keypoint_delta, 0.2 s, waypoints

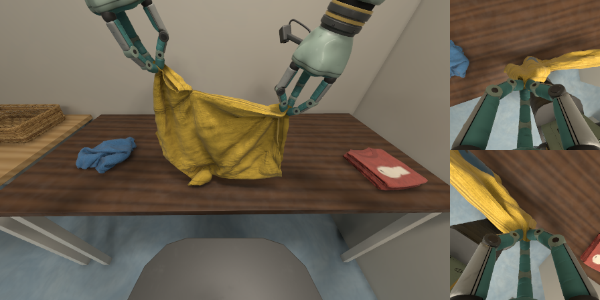R 150 152 335, -18 96 21, 98 16 13, 2, tips 0 -10 146, 8 6 146, -7 3 148. L -151 66 364, 18 95 25, 95 -23 20, 1, tips 0 8 146, 7 -5 146, -7 -4 147. Base. Head 0 40. Camera 1292, 0 65 76, 100 0 0

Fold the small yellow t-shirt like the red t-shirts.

R505458486456492495536504514t500531477i464478465m538478460 L499456475543490509462511492t500470477i466521466m538522461 B500500500
